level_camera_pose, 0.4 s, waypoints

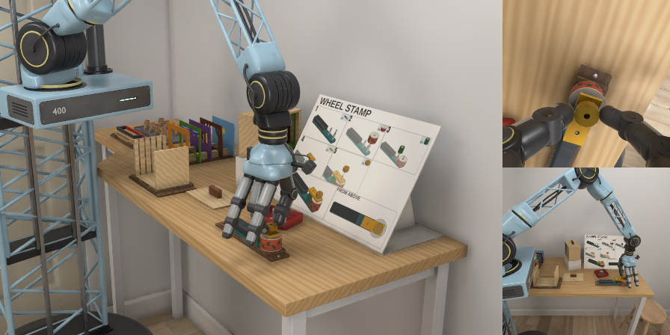R 44 533 1322, 0 100 0, -65 0 -76, 26, tips 0 -25 176, 30 104 173, 0 24 178, -30 106 171. Base. Camera 609, 0 30 95, 100 0 0
R511633581500600500435500424026t500500500i500500500m500500500r500500500 B500500500

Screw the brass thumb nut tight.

R511632581500600501513501401032t500496500i500502498m500503500r500502499
